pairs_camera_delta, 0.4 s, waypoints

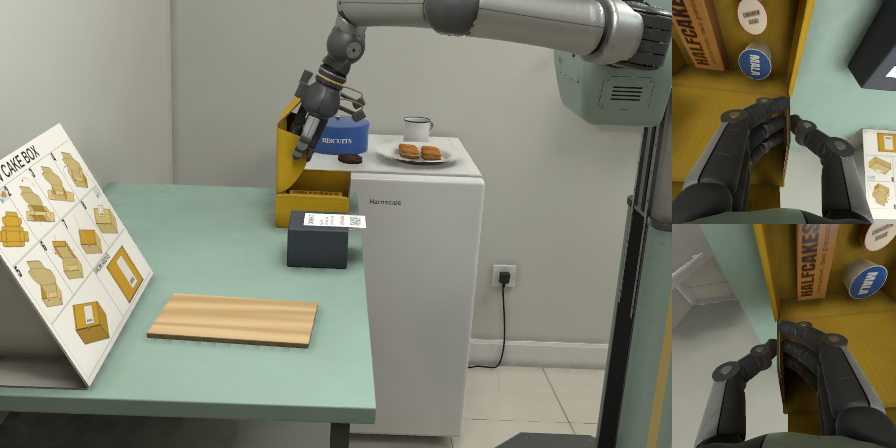R -71 -205 1995, -42 86 29, -6 29 -95, 0, tips 0 -13 144, 23 3 145, 0 3 145, -23 4 144. L -77 -150 1806, -41 87 26, 2 29 -96, 0, tips 0 12 144, 23 -3 145, 0 -4 145, -23 -5 145. Base. Camera 559, 4 -95 -30

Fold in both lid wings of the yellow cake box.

R: position x=+22 y=+15 z=+2 rotation rx=+0.1 ry=-4.2 rz=+15.5 thumb thumb_x=+0 thumb_y=+13 thumb_z=-6 index index_x=+0 index_y=-6 index_z=-3 middle middle_x=+0 middle_y=-7 middle_z=-3 ring ring_x=+0 ring_y=-3 ring_z=-1 | L: position x=+24 y=+14 z=+5 rotation rx=+0.5 ry=-5.1 rz=+15.3 thumb thumb_x=+0 thumb_y=-14 thumb_z=-7 index index_x=+0 index_y=+7 index_z=-3 middle middle_x=+0 middle_y=+6 middle_z=-2 ring ring_x=+0 ring_y=+1 ring_z=+0 | base forward=+0 left=+1 turn_left=+0.0
